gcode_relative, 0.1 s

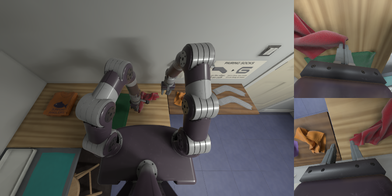R 444 -152 975, 1 0 -100, 1 100 0, 44. L 339 87 887, -10 3 -99, -93 34 11, 5. Base. Head 0 60. Camera 10 0 1650, 50 0 -87, 0 -100 0

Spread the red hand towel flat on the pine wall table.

T2 G91 G1 X-2.3 Y-3.8 Z-1.8 A0.2 B-0.2 C1.2 S0.0
